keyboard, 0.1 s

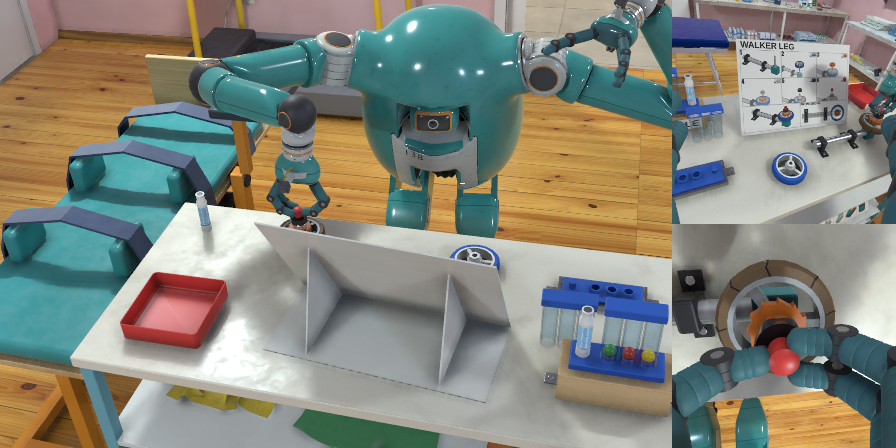R -154 1011 1422, -10 99 3, -96 -11 27, 8, tips 0 -16 130, 12 10 131, -12 9 131. L 411 754 1495, -67 19 -72, -74 -11 66, 126, tips 0 75 145, 12 -74 147, -12 -74 147. Base. Camera 1128, -4 59 81, 100 8 0

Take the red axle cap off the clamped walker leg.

R> d1 r1 w1 x8 thumb 0 2 -2 index 0 -2 -1 middle 0 -2 -1
